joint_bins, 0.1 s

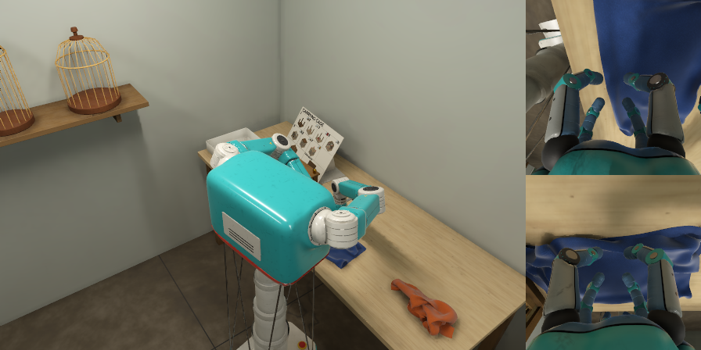R joints 77 5 -96 54 87 -64 -148, 464 17 66, 1 0 -100, -83 -56 -1, 42, tips 0 -28 124, 28 0 123, 0 28 123, -28 0 123. L joints 75 20 -102 102 -112 64 137, 310 39 64, 0 0 -100, 83 56 0, 41, tips 0 27 123, 27 0 123, 0 -27 123, -28 0 123. Torso joints 570. Base. Camera -723 -764 1353, 55 59 -59, 72 -69 -2

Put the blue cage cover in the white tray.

126 124 128 122 128 129 126 84 128 128 128 128 128 128 128 128 128 128 128 128 126 127 127 126 126 127 128 84 128 128 128 128 128 128 128 128 128 128 128 128 128 128 128 128
